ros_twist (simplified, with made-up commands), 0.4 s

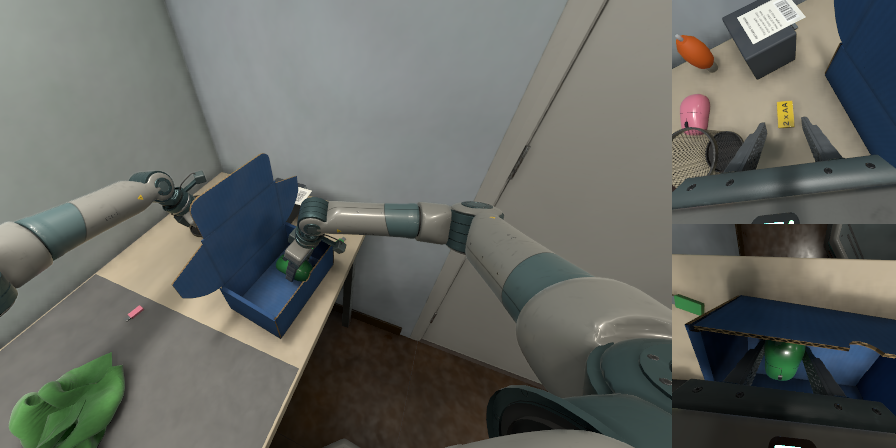R 631 -78 22, 22 20 -96, -67 75 0, 68. L 801 99 84, 21 -42 -88, -90 -44 0, 65. Base. Camera 135 -27 694, 67 -23 -71, -33 -94 0

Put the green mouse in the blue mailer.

right_twist: {linear: {x: 0.000, y: 0.000, z: 0.001}, angular: {x: 0.00, y: 0.00, z: -0.02}}
right_gripper: {position: 0.080}
left_twist: {linear: {x: 0.000, y: 0.000, z: 0.000}, angular: {x: 0.00, y: 0.00, z: 0.00}}
left_gripper: {position: 0.065}
cmd_vel: {linear: {x: 0.000, y: 0.000}, angular: {z: 0.000}}
